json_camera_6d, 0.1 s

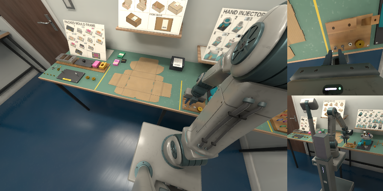R 304 49 652, 0 53 85, 94 29 -18, 20. Base. Camera 635, 0 -53 -85
{"arm": {"position": [0.304, 0.049, 0.652], "rotation": [0.346, -0.796, 0.497, 0.938, 0.293, -0.184], "gripper": 0.020}, "base": [0.000, 0.000, 0.000]}

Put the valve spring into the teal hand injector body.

{"arm": {"position": [0.304, 0.058, 0.665], "rotation": [0.345, -0.796, 0.497, 0.938, 0.293, -0.182], "gripper": 0.020}, "base": [0.000, 0.000, 0.000]}
